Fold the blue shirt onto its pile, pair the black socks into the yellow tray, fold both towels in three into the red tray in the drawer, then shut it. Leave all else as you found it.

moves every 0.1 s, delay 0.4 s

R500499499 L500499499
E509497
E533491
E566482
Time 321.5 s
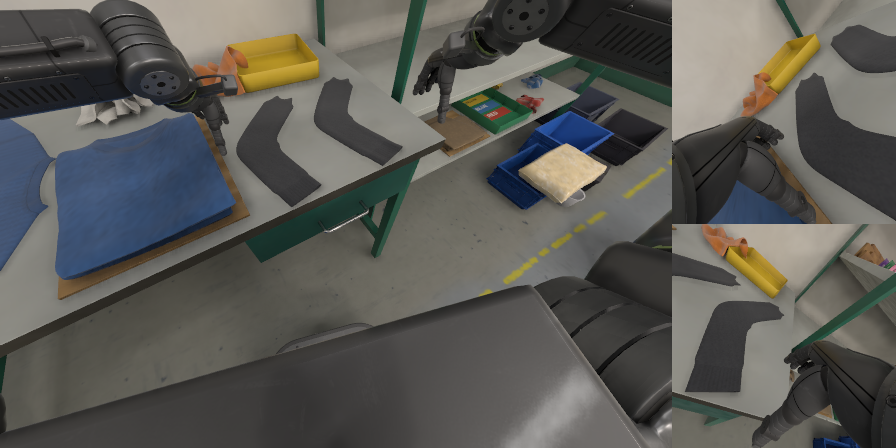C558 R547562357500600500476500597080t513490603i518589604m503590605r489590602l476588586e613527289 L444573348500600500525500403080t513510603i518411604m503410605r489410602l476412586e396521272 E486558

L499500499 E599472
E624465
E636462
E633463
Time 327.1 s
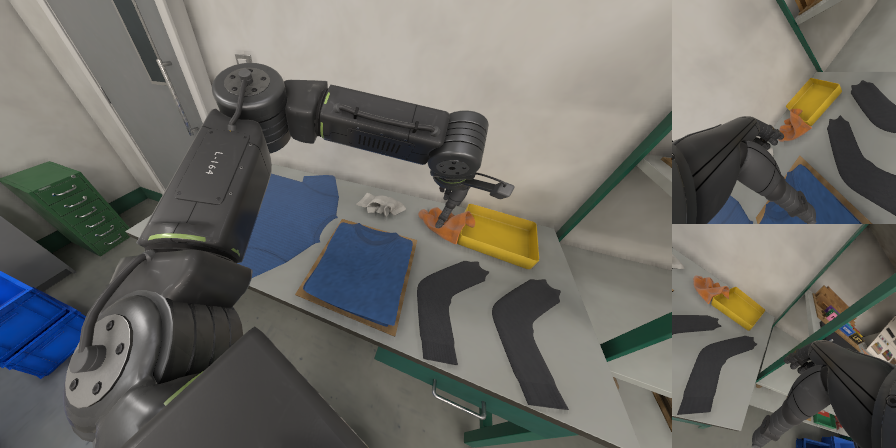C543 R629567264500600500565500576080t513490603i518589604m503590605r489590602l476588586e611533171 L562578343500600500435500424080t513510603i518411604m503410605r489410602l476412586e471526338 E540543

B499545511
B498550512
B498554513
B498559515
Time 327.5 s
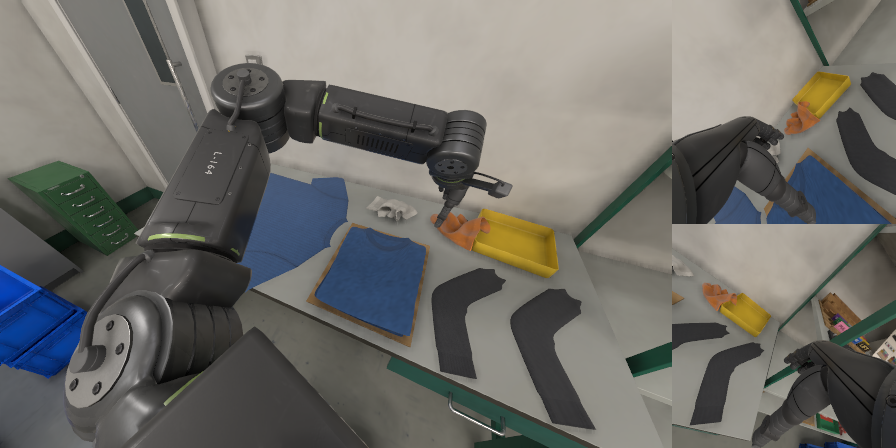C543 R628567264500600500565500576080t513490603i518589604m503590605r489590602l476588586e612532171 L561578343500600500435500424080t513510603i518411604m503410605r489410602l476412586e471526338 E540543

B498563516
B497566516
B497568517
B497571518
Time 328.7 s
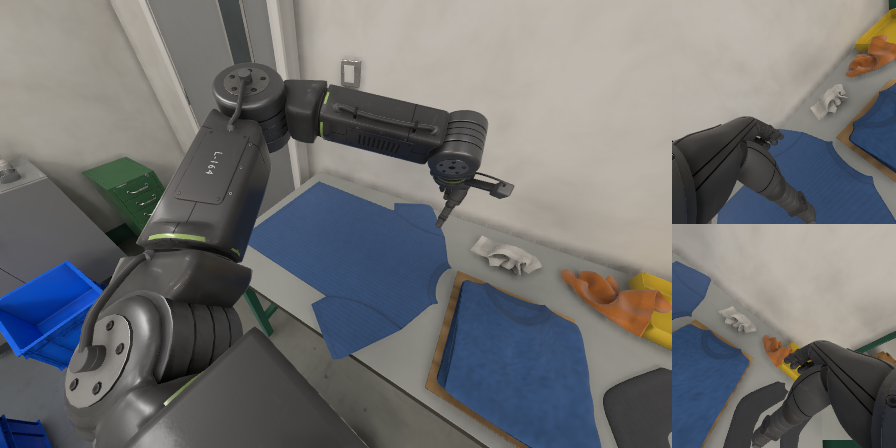C543 R629567264500600500565500576080t513490603i518589604m503590605r489590602l476588586e609532173 L562578342500600500435500424080t513510603i518411604m503410605r489410602l476412586e467526339 E540543

B498561515
B498556514
B498552513
B499547512
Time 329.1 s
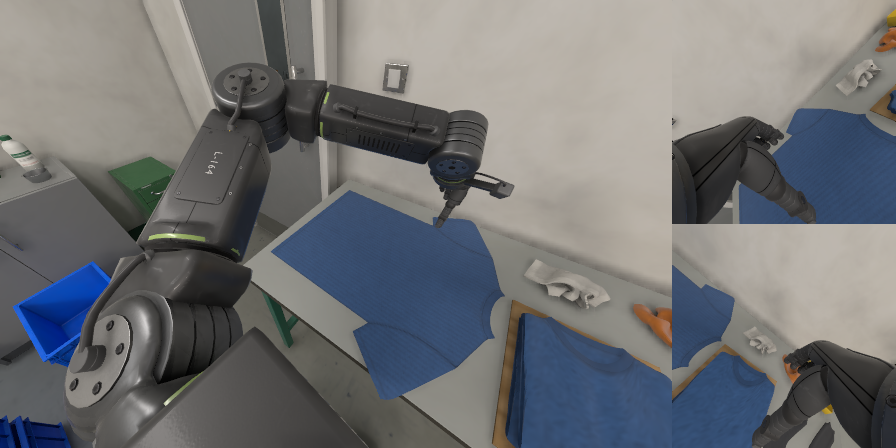C543 R629567264500600500565500576080t513490603i518589604m503590605r489590602l476588586e610532173 L562578342500600500435500424080t513510603i518411604m503410605r489410602l476412586e468526339 E540543

B499542510
B499536509
B499530507
B499523506
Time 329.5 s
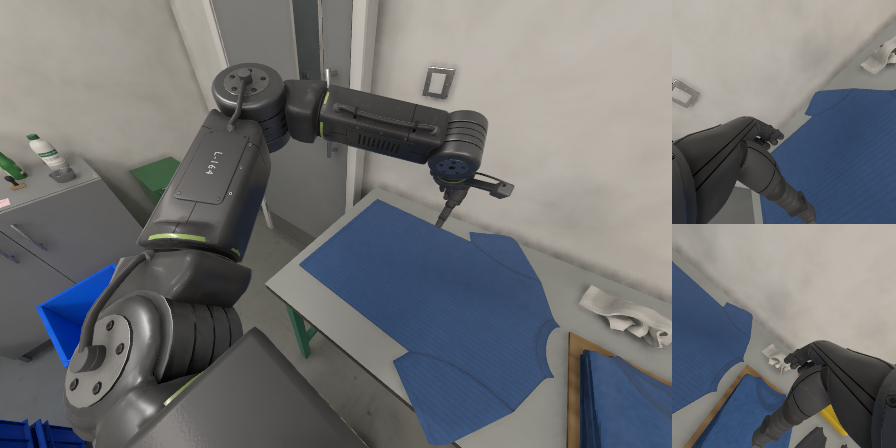C543 R629567264500600500565500576080t513490603i518589604m503590605r489590602l476588586e612532170 L562578342500600500435500424080t513510603i518411604m503410605r489410602l476412586e472526337 E540543

B500516504
B500509502
hold
hold
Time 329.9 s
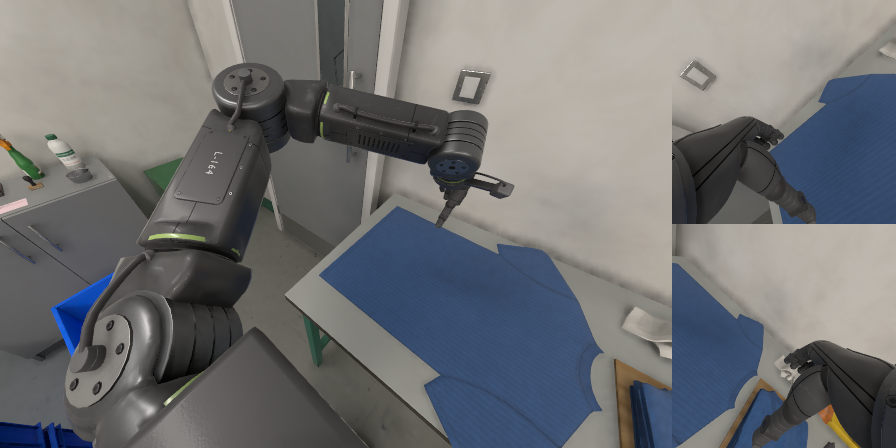C543 R629567264500600500565500576080t513490603i518589604m503590605r489590602l476588586e611532171 L562578342500600500435500424080t513510603i518411604m503410605r489410602l476412586e471526338 E540543

hold
hold
hold
hold
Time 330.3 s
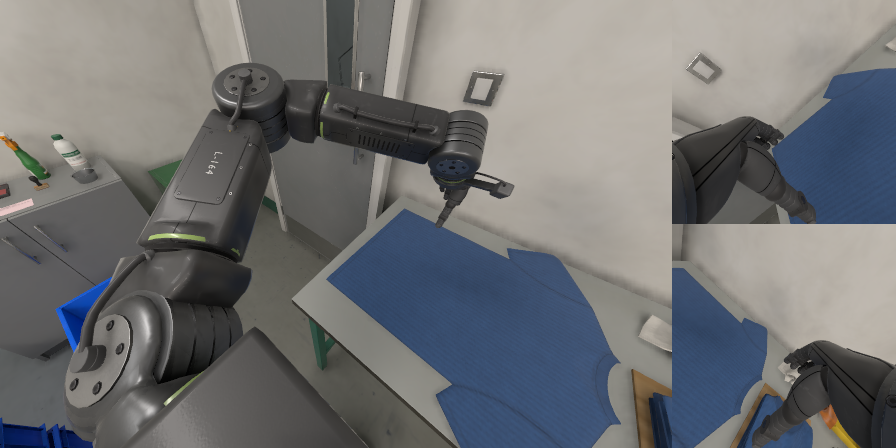C543 R629567264500600500565500576080t513490603i518589604m503590605r489590602l476588586e612532170 L562578342500600500435500424080t513510603i518411604m503410605r489410602l476412586e472526337 E540543

E488503
E462511
E428520
E399529
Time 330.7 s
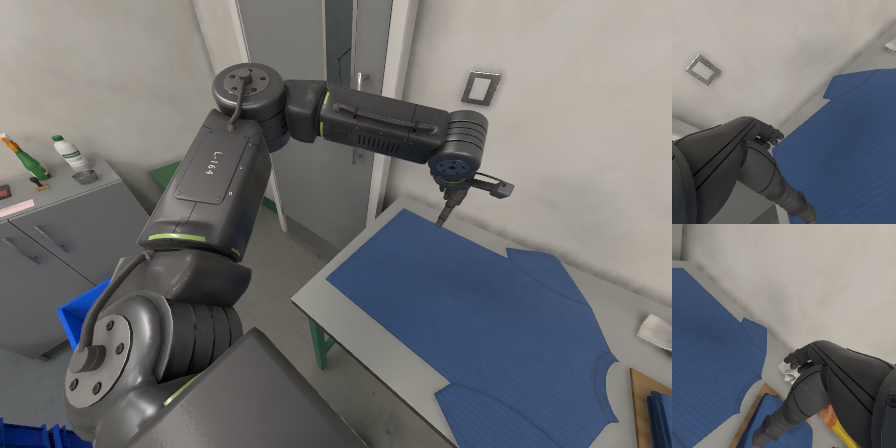C543 R629567264500600500565500576080t513490603i518589604m503590605r489590602l476588586e612532170 L562578343500600500435500424080t513510603i518411604m503410605r489410602l476412586e471526337 E540543

E384533
E387532
E408526
E442517
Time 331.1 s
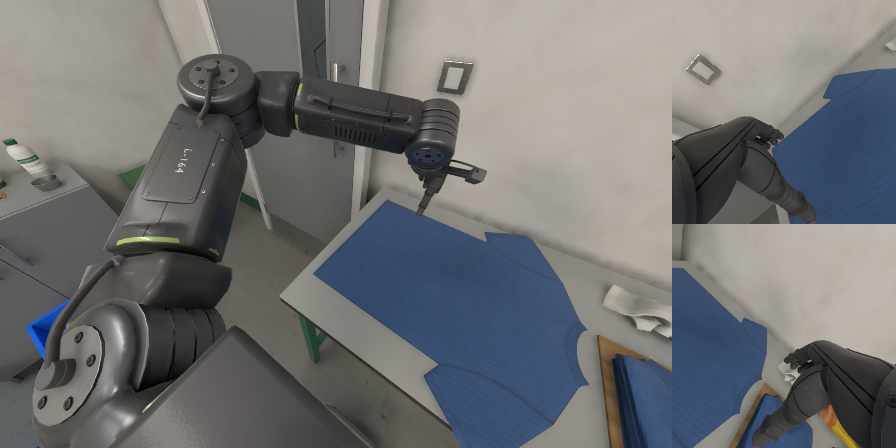C545 R623566280500600500554500584080t513490603i518589604m503590605r489590602l476588586e618532185 L547577350500600500446500416080t513510603i518411604m503410605r489410602l476412586e458525333 E533545

hold
hold
hold
hold
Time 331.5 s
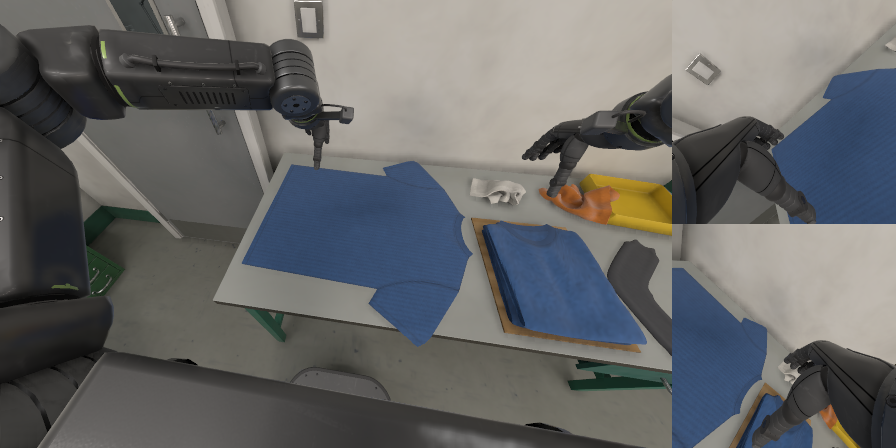C553 R587564332500600500510500599080t513490603i518589604m503590605r489590602l476588586e626529245 L487575359500600500490500401080t513510603i518411604m503410605r489410602l476412586e415522304 E506553

hold
hold
R494507497t500502501i500498501m500497500r500497500l500498501 L493505497t500498501i500502501m500503500r500503500l500502501
R488516495t500508501i500492501m500492500r500492500l500494503 L486512496t500492501i500508501m500508500r500508500l500506503
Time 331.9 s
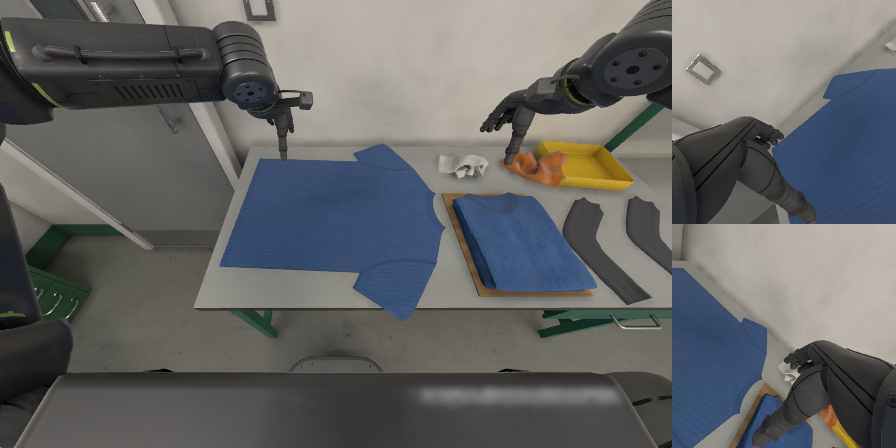C555 R576563341500600500500500600080t513490603i518589604m503590605r489590602l476588586e623528258 L474574358500600500500500400080t513510603i518411604m503410605r489410602l476412586e408522295 E500554

R480529492t500511501i500488501m500488500r500488500l500492504 L476522493t500489501i500512501m500512500r500512500l500508504
R474538490t500512500i500488500m500488500r500488500 L469529491t500488500i500512500m500512500r500512500
R472544488t500504501i500499500m500499500r500495500l501496502 L466533489t500496501i500501500m500501500r500505500l500504502
R471546486t500515500i500494500m500496500r500495500l501495502 L465535488t500484500i500507500m500504500r500505500l501505502
R472547484t500503500i500497500m500496500 L466536487t500497500i500503500m500504500e475519484
R473547482t500512499i500493500m500495500e495511519 L467537486t500488499i500507500m500505500e477518483
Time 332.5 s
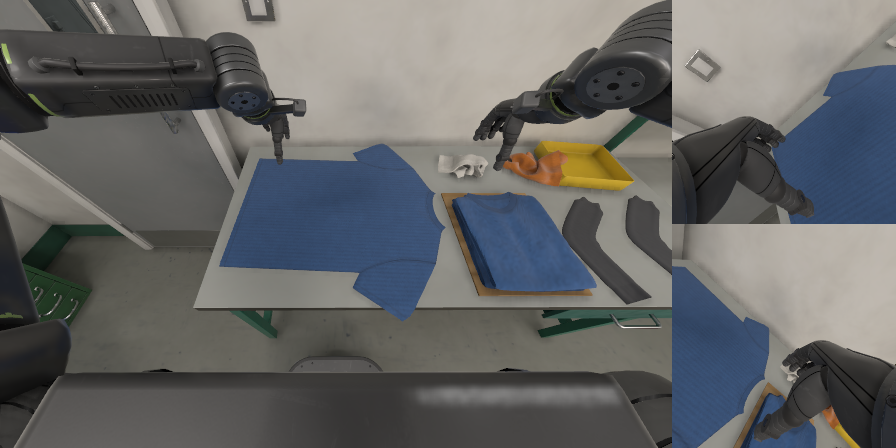C555 R573568340500600500500500600072t513497605i518581606m503582605r490582602l476583588e623529259 L470577357500600500500500400072t513503605i518419606m503418605r490417602l476417588e405524294 E500554

R474546481t500496500i500500499m500499500e495518520 L468538485t500504499i500500499m500501500
R475546481t500497500m500499500 L469538485i500499500m500501500
R476545480i500502500 L470539485
R476545479 L471538484
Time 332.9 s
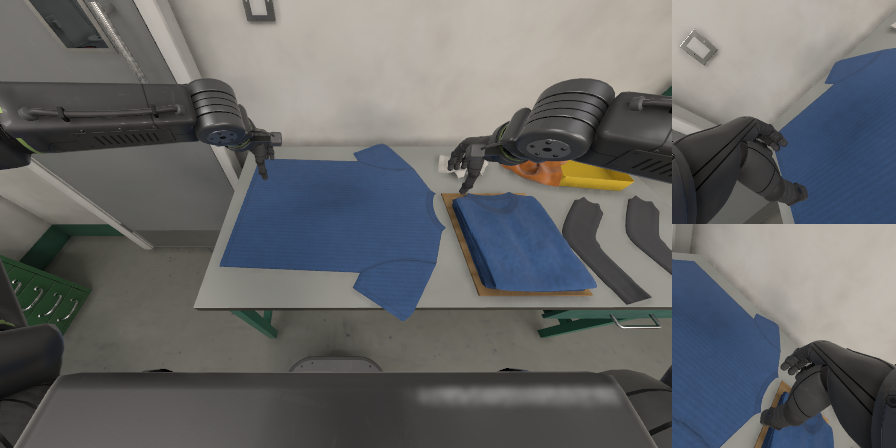C555 R564583336500600500500500600053t513509605i518574606m503576605r490574602l477577591e622531264 L459589353500600500500500400052t513491605i518427606m503424605r490425602l477423591e396531289 E500554

R477545478 L472539484
R478545478 L473539483e486518483
R479545477 L473540483e487517483
R480545477 L474540483e487520482
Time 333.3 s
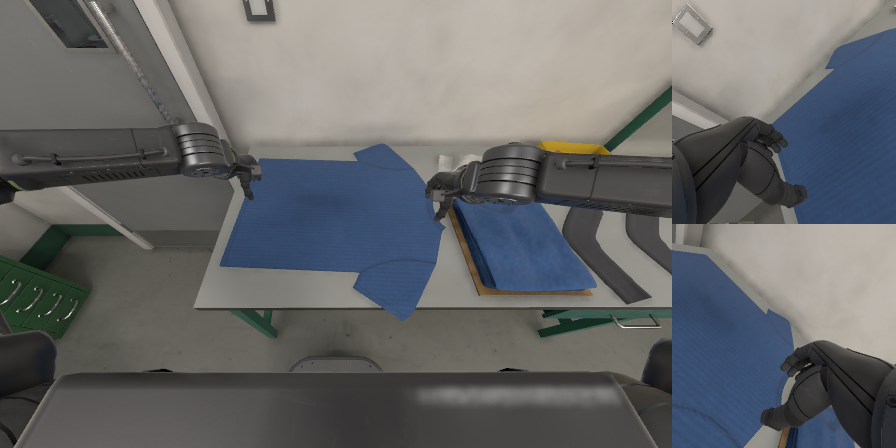C555 R556597331500600500500500600053t513507605i518573605m503574605r490574602l477576591e620537271 L450600350500600500500500400053t513493604i518427605m503426605r490426602l477424591e389537283 E500554

R481545476 L475541483e488524482
R482545475e480529525 L476541482e493517489
R483544473e479531522 L477542481e492520485
R484544471e479533520 L479542480
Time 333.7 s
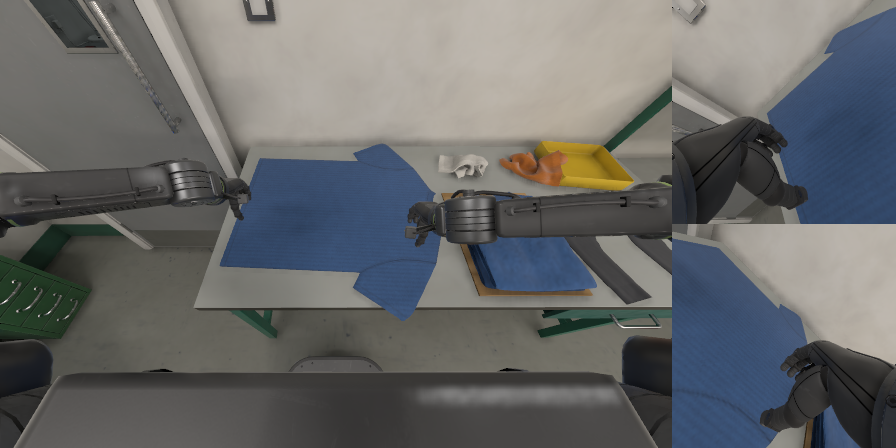C555 R548614323500600500500500600055t513506605i518574605m503573605r490573602l477576591e616543280 L439615344500600500500500400055t513494604i518427605m503427605r490426602l477424591e383544276 E500554

R484544469e477538517 L480543479
R485542469 L482542479
R488536472 L484537481e496518488
R492528478e484525507 L488529484e497517490
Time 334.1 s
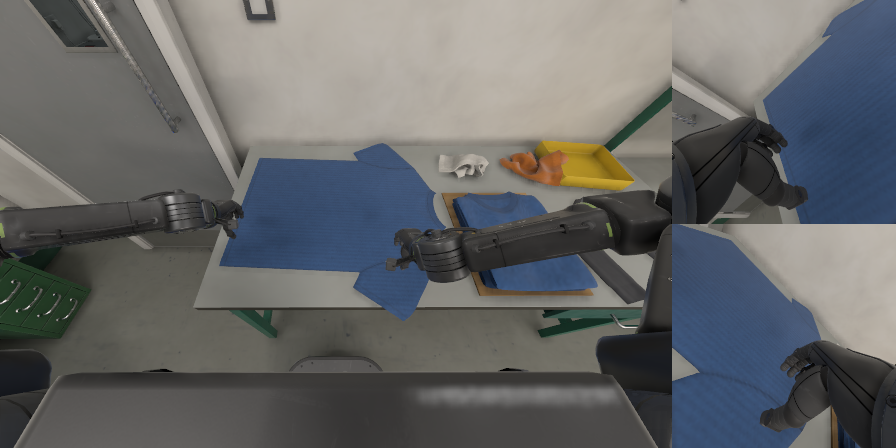C555 R542629315500600500500500600055t513506605i518574605m503573605r490573602l477576591e610552288 L431629338500600500500500400055t513494604i518427605m503427605r490426602l477424591e380550271 E500554

R496517485e489513505 L493517490
hold
hold
hold
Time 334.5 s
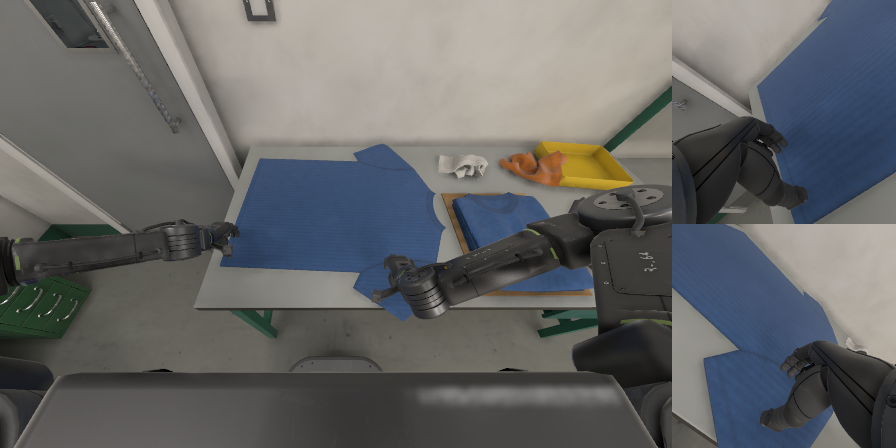C555 R537644305500600500500500600055t513506605i518574605m503573605r490573602l477576591e603565293 L425644332500600500500500400055t513494604i518427605m503427605r490426602l477424591e378557267 E500554

hold
hold
hold
hold
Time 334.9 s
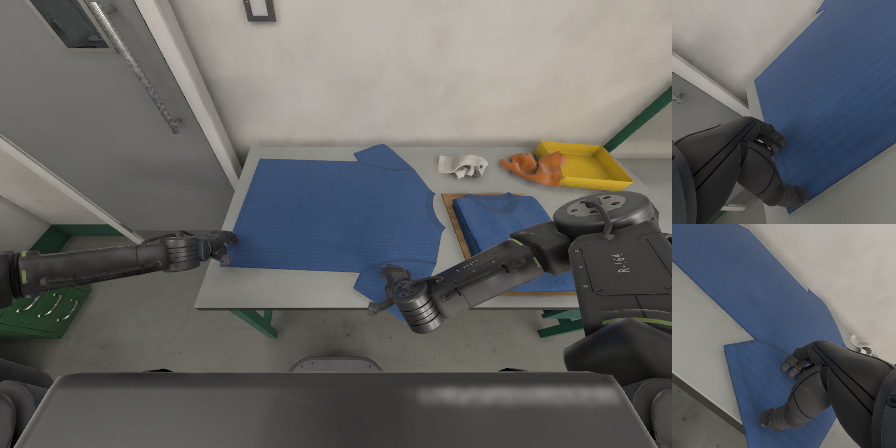C555 R536649302500600500500500600055t513506605i518574605m503573605r490573602l477576591e600569294 L423649330500600500500500400055t513494604i518427605m503427605r490426602l477424591e378560265 E500554

R501499499 L501498499
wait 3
R500502499 L501502499
R500505499 L501505499
R500507499e502509496 L501507499
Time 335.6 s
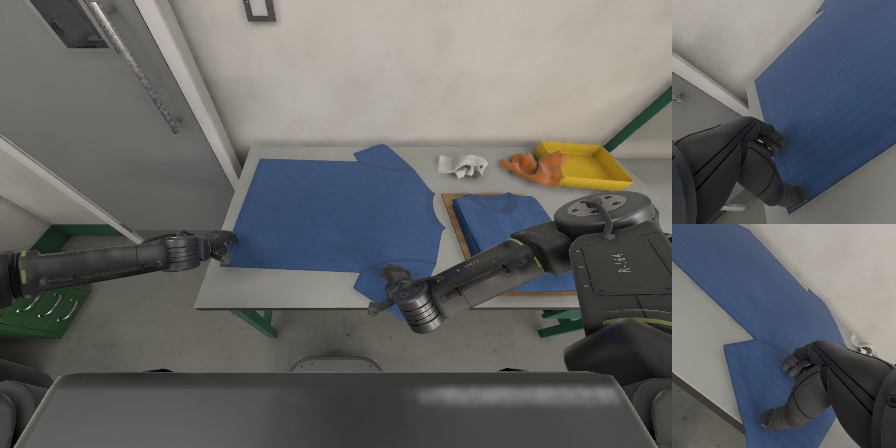C555 R536648302500600500500500600055t513506605i518574605m503573605r490573602l477576591e600568294 L423648330500600500500500400055t513494604i518427605m503427605r490426602l477424591e378560265 E500554

R501507499e504510494 L500507499
R501505499e505508494
hold
hold
hold
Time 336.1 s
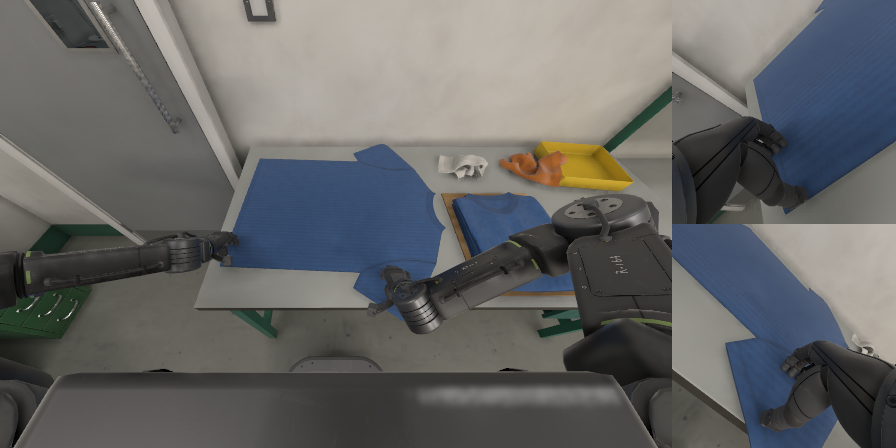C555 R535650302500600500500500600055t513506605i518574605m503573605r490573602l477576591e600570294 L423650329500600500500500400055t513494604i518427605m503427605r490426602l477424591e378560265 E500554

Li500501500
Rt500499500
R501502499 L501501499
Rt500499499e502505496 L500502499
hold
Ri500499500
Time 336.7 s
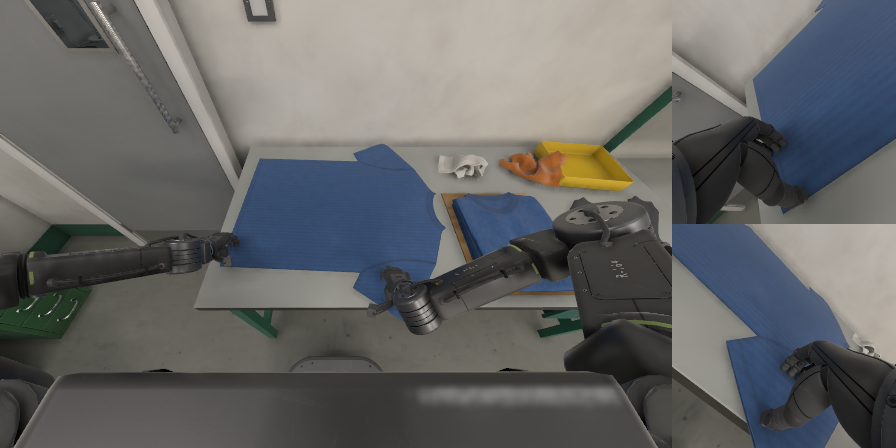C555 R536651302500600500500500600055t513506605i518574605m503573605r490573602l477576591e601572292 L423651330500600500500500400055t513494604i518426605m504427605r490426602l477424591e378561266 E500554

hold
hold
hold
hold
Rt500506501i500495500m500495501r500495500l500495500 Lt500494501i500505500m500505501r500505500l500505500
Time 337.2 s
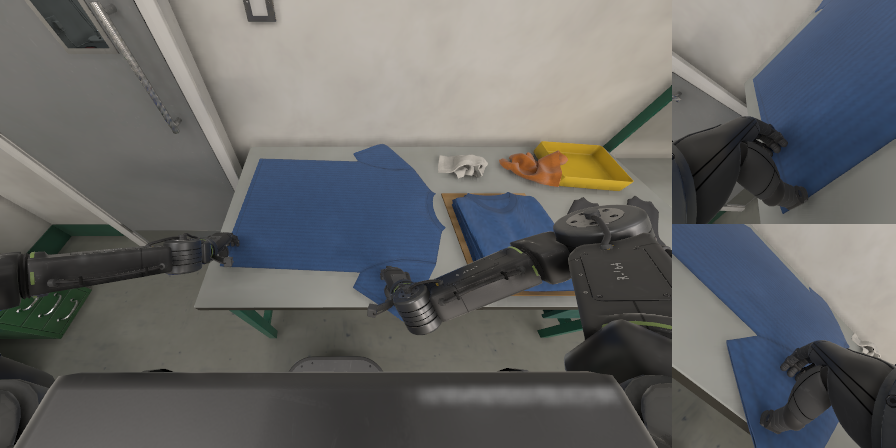C555 R536651302500600500500500600055t513506604i518574605m504573605r490573602l477576591e602573292 L423651330500600500500500400055t513494604i518426605m504427605r490426602l477424591e378561266 E500554

Rm500495500 Lt500494500m500505500
Rt500506500i500495500r500495500l500495500 Lr500505500l500505500
Ri500495500m500495500r500495500l499496500 Lt500496500i500505500m500505500r500505500l500505500
Rt500504500i500495500m500495500r500495500l500495500 Lt500496500m500505500r500505500l500505500
Rt500505500i500495500r500495500l500495500 Lt500496500i500505500r500505500l500505500
Ri500495500m500495500r500495500l500495500 Lt500496500i500505500m500505500r500505500l500505500
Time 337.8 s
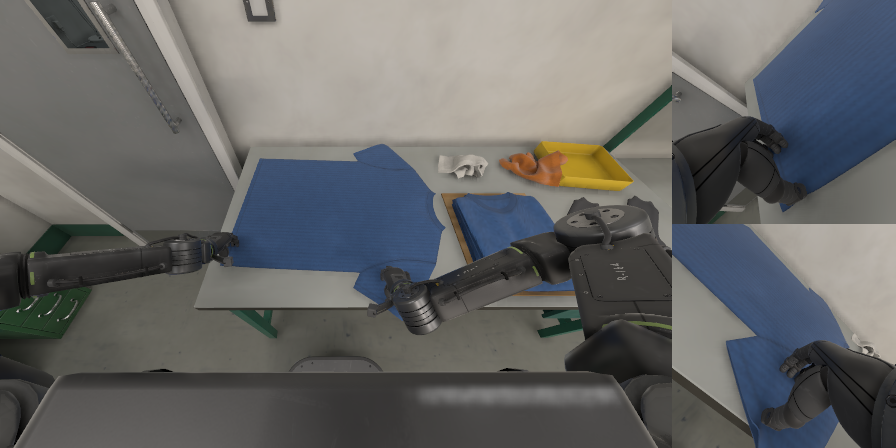C555 R536651302500600500500500600050t513508605i518570605m504572605r490569602l477571592e602573291 L423651330500600501500501400049t513490605i518429605m504428605r490430602l477429592e378561266 E500554

Rt500505500i500495500m500495500r500495500l500495500 Lt500496500i500505500r500505500l500505500
Ri500495500r500495500l500495500 Lt500496500i500505500m500505500r500505500l500505500
Rt500505500i500495500m500495500r500495500l500495500 Lt500496500i500505500m500505500r500505500l500505500
Ri500494500m500495500r500495500l500495500 Lt500496500m500505500r500505500l500505500
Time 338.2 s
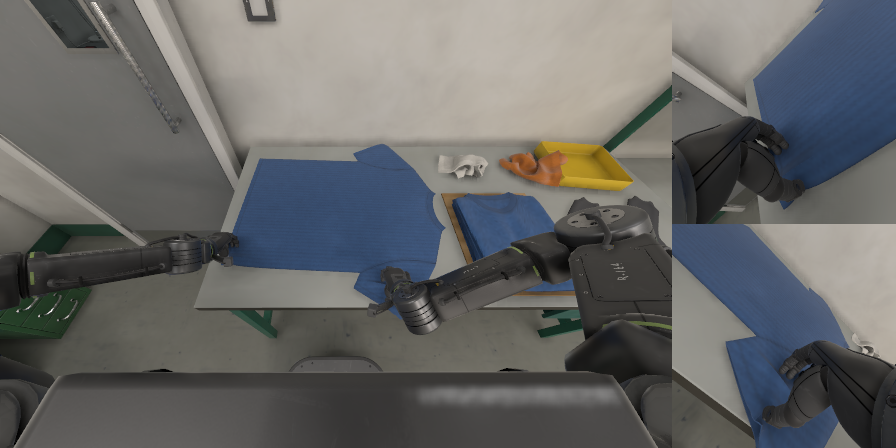C555 R536651302500600500500500600045t513511604i518568605m504569605r490564602l477566592e602573291 L423651330500600501500501400044t513487604i518431605m504430605r490435602l477434592e378561266 E500554

Rt500505500m500495500r500495500l500495500 Lt500496500i500505500m500505500r500505500l500505500
Rt500505500i500494500m500495500r500495500l500495500 Lt500496500i500505500m500505500r500505500l500505500
Rt500505500i500493500m500495500r500495500l500495500 Lt500496500i500505500m500505500r500505500l500505500
Rt500506500i500493500m500495500r500495500l500495500 Lt500495500i500506500m500505500r500505500l500505500
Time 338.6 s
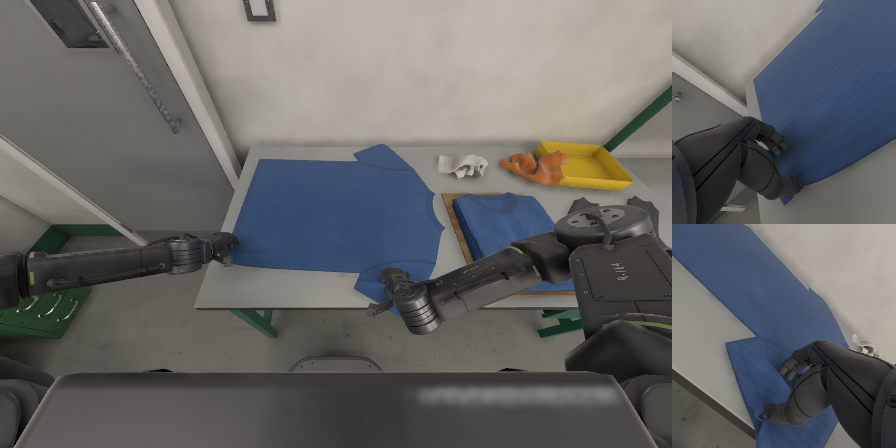C555 R536651302500600500500500600039t513514605i518565606m504566605r490558602l477559592e602573291 L423651330500600501500501400036t513482605i518433606m504434605r490442602l477441592e378561266 E500554

Rt500506500i500491499m499495500r500495500l500495500 Lt500495500i500506500m500505500r500505500l500505500
Rt500506500i500496499m499494500r500494500l500495500 Lt499495500i500507500m500506500r500506500l500505500
Rt500507500m500494500r500494500l500495500 L501502498t499495500i500508500m500506500r500506500l500505500
Rt500507499m500494499r500494500l500495500 Lt500495499i500508499m500506499r500506500l500505500
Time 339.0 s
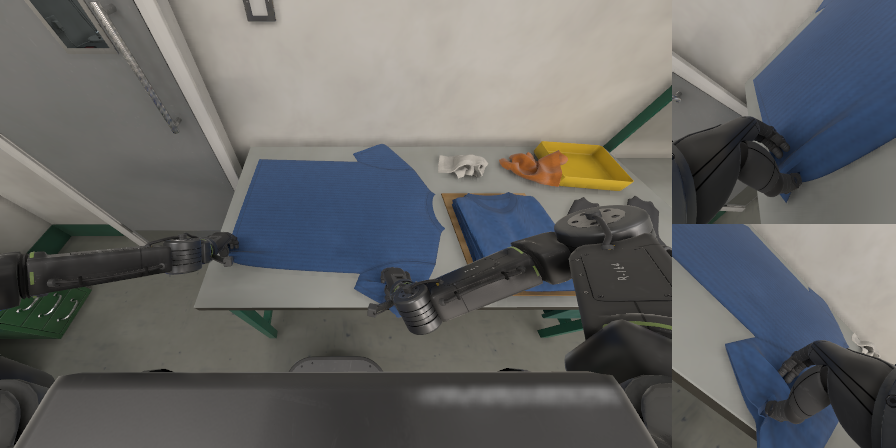C555 R536651302500600500500500600032t513517605i518562606m504562606r490552602l477553592e602573291 L423651330500600501500501400030t513479605i518435606m504437605r490448602l477447592e378561266 E500554

Rt500508499m500494499r500494500l500495500 Lt500495499i500509499m500506499r500506499l500505500
Rt500508499m500494499r500494499l500494500 Lt500495500i500505499m500506500r500506499l500505500
Rm500494500 Li500503499r500505499l500505500
Rt500507500m500495500l501497500 Lt500496500m500505500
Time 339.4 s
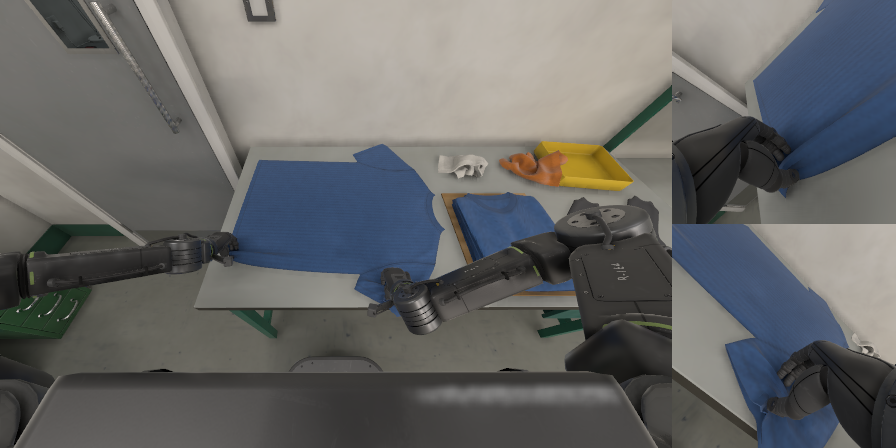C555 R536651302500600500500500600024t512521605i518558606m503557606r490545603l476547592e602573291 L423651330500600501500501400020t512473605i518439606m504441606r489454603l477453592e378561266 E500554

Rt500507500m500495500r500499500 Lt500494500m500506500r500502500
Rt500507500m500494500 Lt500494500m500501500
Rt501509499m500499499 Lt500493499i500499500
Rt501510499 Lt500492499m500502499r500499500l500499500
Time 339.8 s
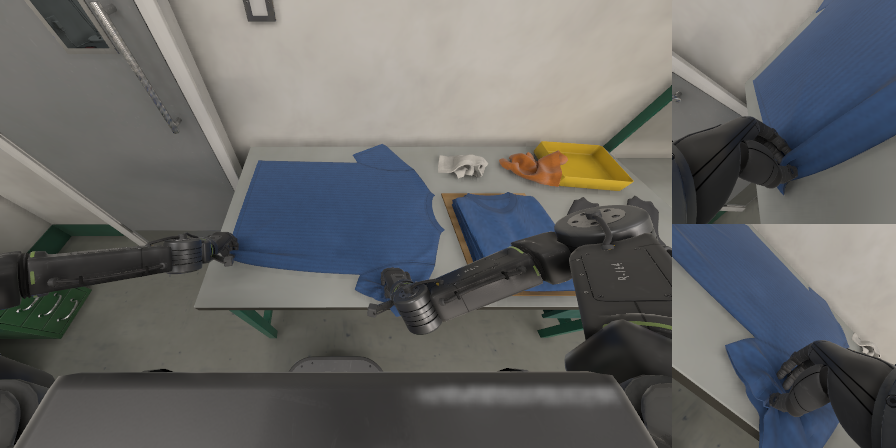C555 R536651302500600500500500600016t512527605i518558605m503552606r489539602l476541592e602573291 L423651330500600501500501400012t513469605i518443605m504446606r489460602l476459592e378561266 E500554

Rt501509499 Lt501485494i499505499m500505498r500491500l500490500
Rt501509498i499497500m500498500r500507500l499503500 Lt503474487i499512497m500509497
Rt502520491i499490497m501494498r500509500l500509500 Lt505466480i499518494m500513496r501495500l501493500
Rt504532483i499482494m501489496r500506500l500507500
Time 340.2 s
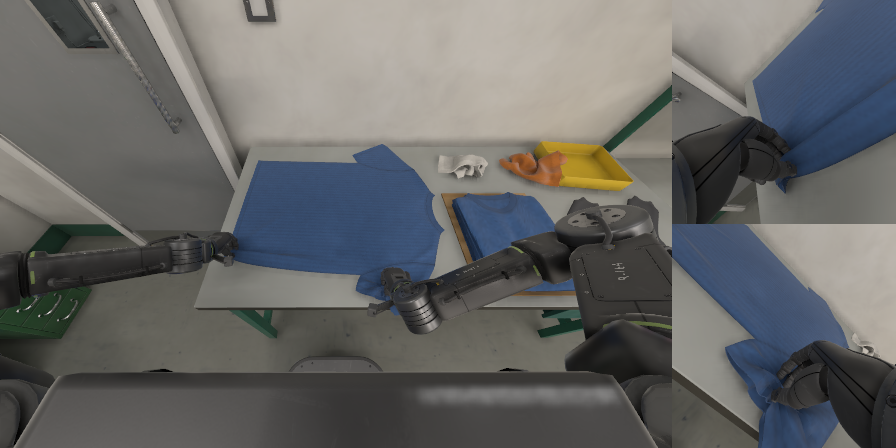C555 R536651302500600500500500600009t512532605i518558605m503550606r489539602l477540592e602573292 L423651330500600500500500400008t513466606i518444605m504447606r489461603l476461592e378561266 E500554

Rt505533480i499481493m501488495
Rt504532481
Ri500483494
hold
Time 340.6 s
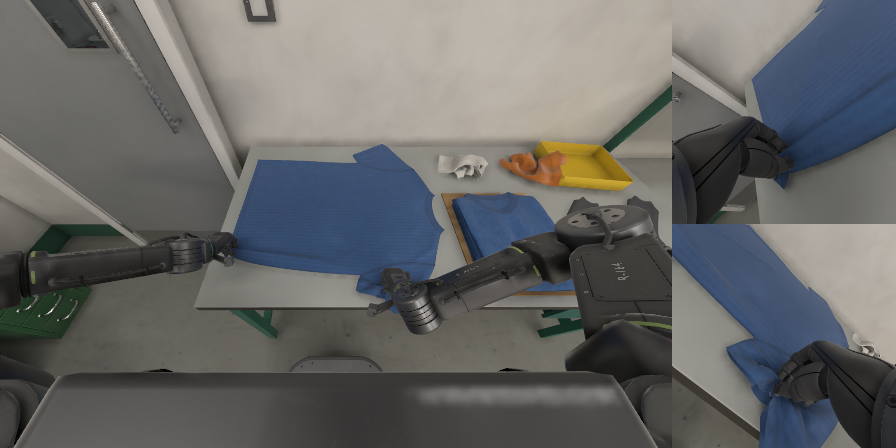C555 R536651302500600500500500600001t513539605i517556605m503550605r489543602l477543592e602573292 L423651330500600500500500400000t513459603i517446605m503449605r489453602l477452592e378561267 E500554

hold
Rt504532481
hold
hold
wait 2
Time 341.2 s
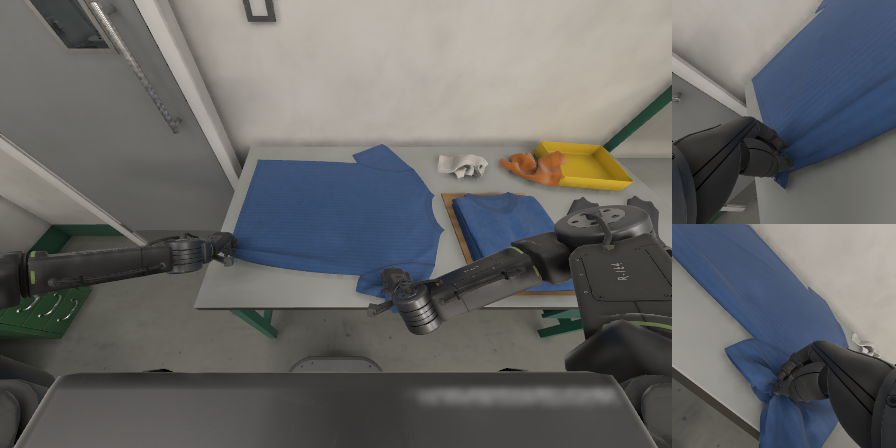C555 R536651302500600500500500600000t513540604i519554605m504550606r489546602l477547592e602573292 L423651330500600500500500400000t513458603i517446605m503449605r490453603l477452592e378561266 E500554

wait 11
R500500500 L499500498
R499497499 L499497496
R498493499e494488510 L499493494m501511495
R499488499e488476518 L499488493t504471482
R500485499e486469521 L499485492
R501485499e488471517 L499485491
R501487499e491479511 L499487493
R501490499e494485507 L500490494
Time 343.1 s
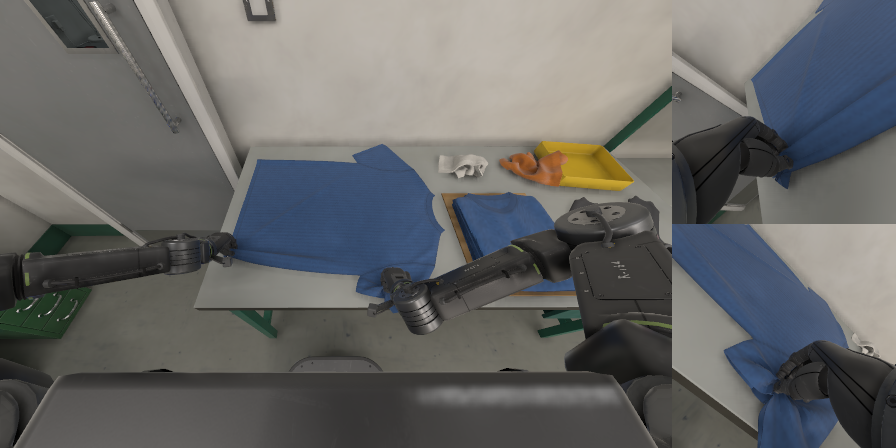C555 R535650302500600500500500600000t514542604i519554605m504551606r489546602l477547592e602572292 L423649329500600500500500400000t513458603i517446605m503449606r490453603l477452592e378560265 E500554

hold
hold
L500498499
hold
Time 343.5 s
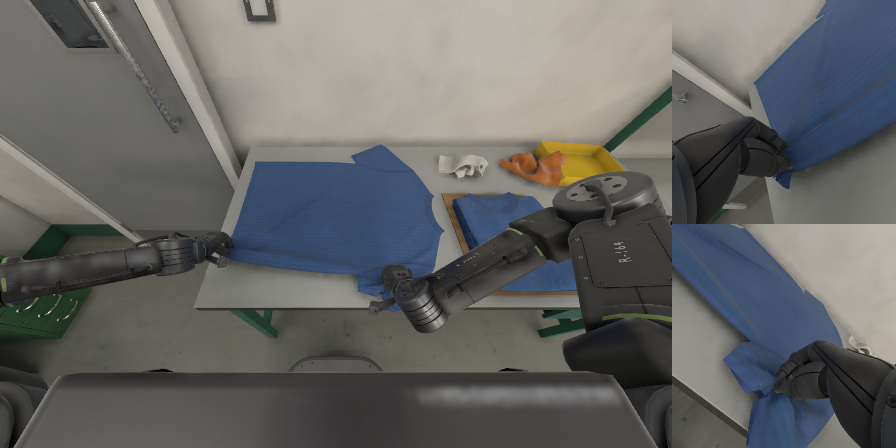C555 R536645302500600500500500600000t514542604i519554605m504551606r489546602l477547592e598563298 L423645326500600500500500400000t513458603i517446605m503449606r490453603l477452592e376558261 E500554

hold
hold
hold
B495500500
B483500500
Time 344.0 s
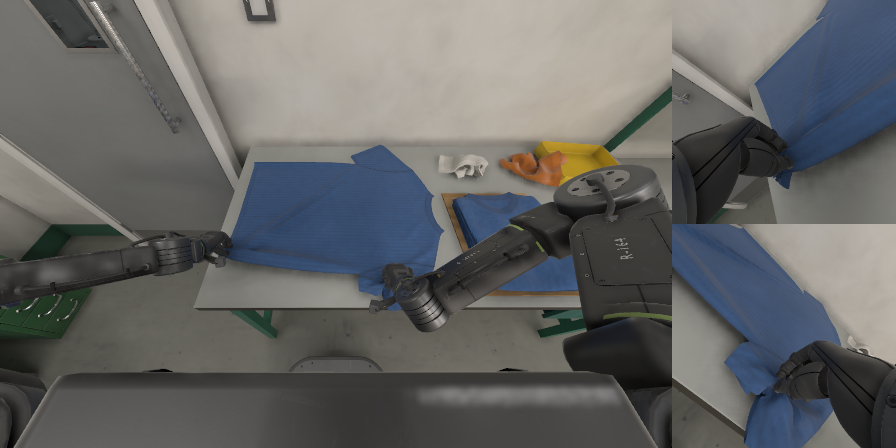C555 R536644302500600500500500600000t514542604i519554605m504551606r489546602l477547592e597561298 L423644326500600500500500400000t513458603i517446605m503449606r490453603l477452592e376558260 E500554

B467500500
B454500500
B447500501
B448500501
L501501501 B455500500
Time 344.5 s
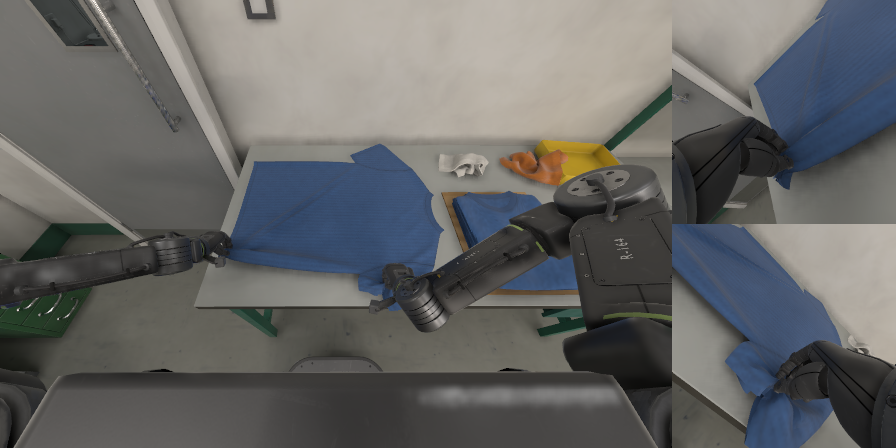C555 R536644301500600499500501600000t514542604i519554605m504551606r489546602l477547592e597561296 L423644325500600499500499400000t513458603i517446605m503449606r490453603l477452592e376558258 E500554

B468500500
B484500500
hold
hold
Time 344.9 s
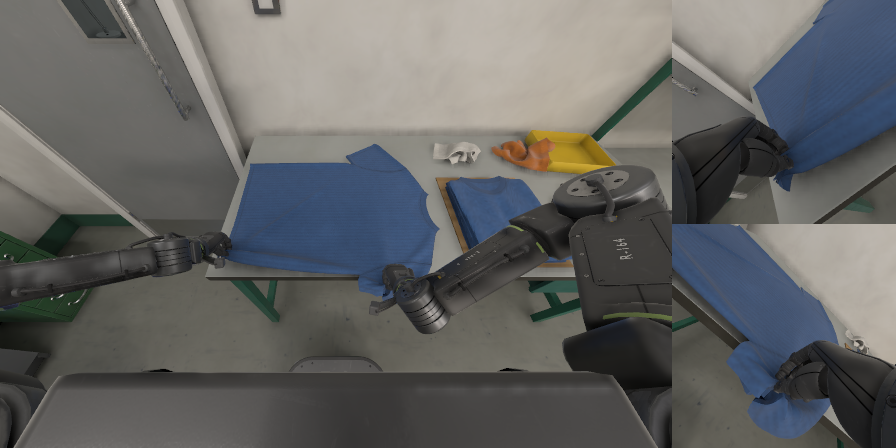C554 R536644302500600500500500600000t514542604i519554605m504551606r489546602l477547592e597561300 L422643326500600500500500400000t513458603i517446605m503449606r490453603l477452592e376558261 E500554

hold
hold
hold
hold
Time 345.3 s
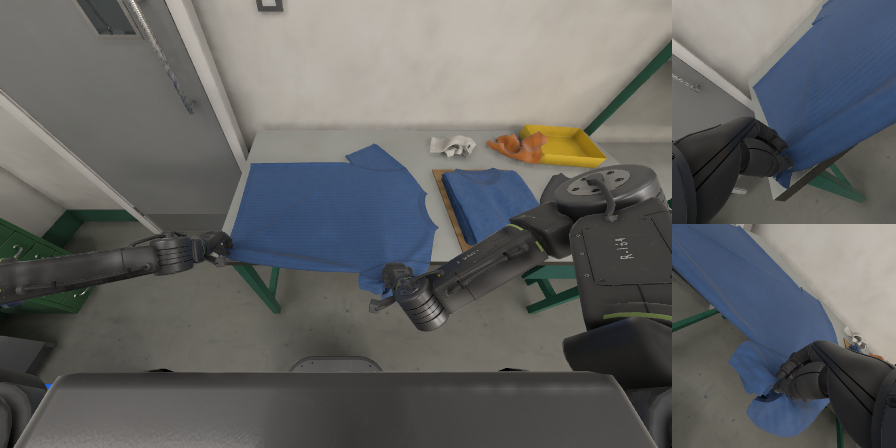C554 R536644303500600500500500600000t514542604i519554605m504551606r489546602l477547592e597561300 L423644327500600500500500400000t513458603i517446605m503449606r490453603l477452592e376558262 E500555

hold
hold
hold
hold
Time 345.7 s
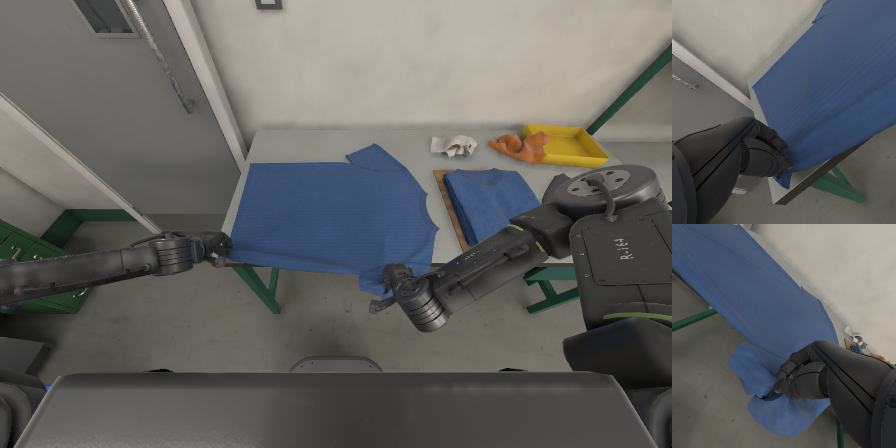C555 R536644302500600500500500600000t514542604i519554605m504551606r489546602l477547592e597561299 L423644326500600500500500400000t513458603i517446605m503449606r490453603l477452592e376558260 E500554

hold
R501494502 L501497500
R501488505 L501496502499500500500
R500480510 L501493504498500500500
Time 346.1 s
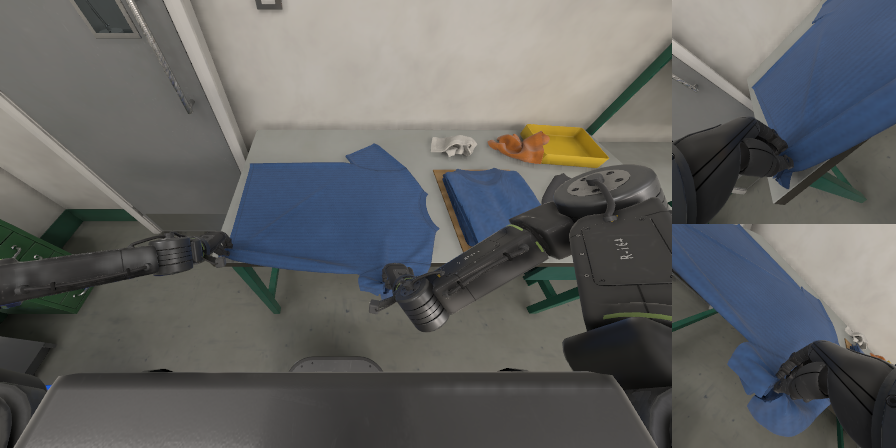C555 R536644302500600500500500600000t514542604i519554605m504551606r489546602l477547592e597561298 L423644326500600500500500400000t513458603i517446605m503449606r490453603l477452592e376558260 E500554

R500474513 L501491505497500500500
R501471517e507473497 L500490506496500500500
R501471519e506471497 L500490507496500500500e501498504
R501474521e504472497 L500492508496500500500e503496509
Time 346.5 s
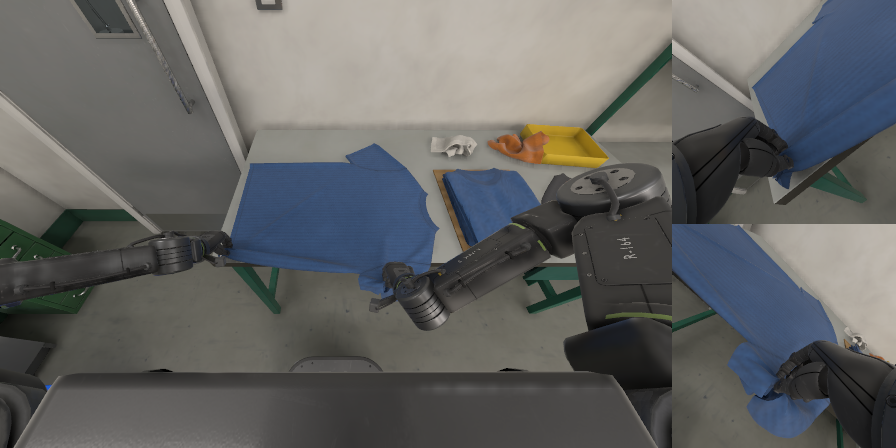C555 R536643303500600500500500600000t514542604i519554605m504551606r489546602l477547592e597559298 L423643326500600500500500400000t513458603i517446605m503449606r490453603l477452592e376558260 E500554

R500476522 L501492508497500500500
R500478523 L501493509497500500500
R500481524 L501494509497500500500
R501482526499500500500 L500495510496500500500
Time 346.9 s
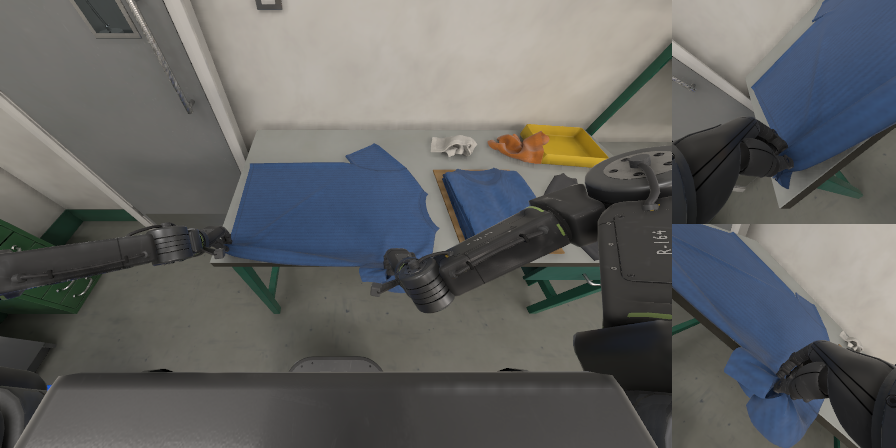C555 R536634308500600500500500600000t514542604i519554605m504551606r489546602l477547592e600551297 L423641328500600495500495400000t513458603i517446605m503449606r490453603l477452592e376557261 E500554

R501483528 L500496511496500500500
R501484530499500500500 L500496512495500500500
R500485531499500500500e501494498 L501496512496500500500
R500487532498500500500 L500496513496500501500
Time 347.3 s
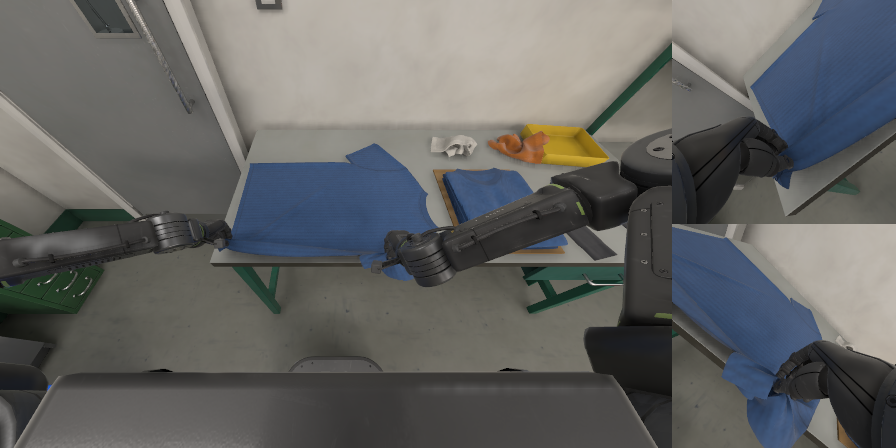C555 R536627315500600500500500600000t514542604i519554605m504551606r489546602l477547592e601544296 L423639331500600492500492400000t513458603i517446605m503449606r490453603l477452592e377555264 E500554

R500488533 L500497513496500501500
R501490533499500501500e499500501 L501497513496500500500
R501493533499500500500e497505503 L501497513496500500500
R501497532498500500500e495507505 L501498513495500500500
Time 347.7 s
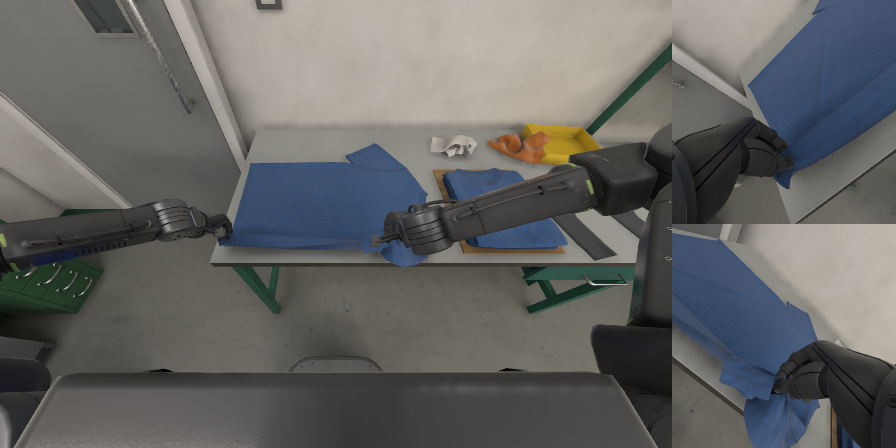C555 R536621326500600498500502600000t514542604i519554605m504551606r489546602l477547592e601539295 L423637335500599486500486401000t513458603i517446605m503449606r490453603l477452592e379554268 E500554

R501501531e492505507 L500500514495500500500
R501504532499500500500 L500501514495500500500
R500507532499500501500 L500502514495500500500
R500510532498500501500 L501503513495500500500
